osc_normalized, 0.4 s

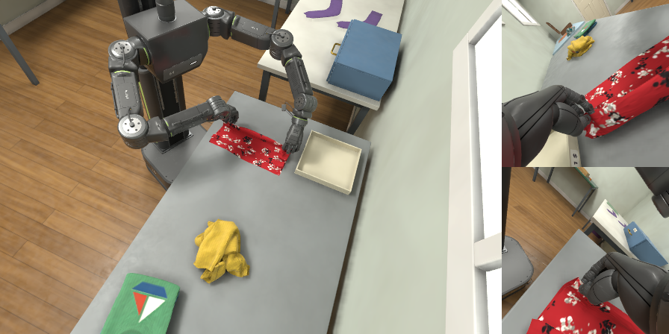R 383 25 850, 0 2 -100, -32 95 1, 0, tips 12 38 102, 14 49 105, 4 48 105, -10 44 102, -23 45 92. L 653 128 849, 2 -4 -100, -49 87 -5, 0, tips 13 -43 100, 24 -44 103, 4 -49 105, -10 -43 102, -23 -45 92. Base. Camera 1001 -534 1797, -33 43 -84, 68 73 10

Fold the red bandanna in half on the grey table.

[0.042, -0.099, 0.234, -0.014, -0.004, -0.043, 1.00, 0.005, 0.008, -0.001, -0.004, -0.006, 0.001, 0.000, -0.006, -0.004, 0.000, -0.006, 0.002, 0.000, 0.000, 0.000, 0.035, -0.102, 0.235, -0.040, -0.014, 0.059, 1.00, 0.000, 0.000, 0.000, 0.000, 0.000, 0.000, -0.002, 0.007, -0.001, 0.000, 0.007, 0.001, -0.001, 0.006, 0.000, 0.000, 0.000, 0.000]
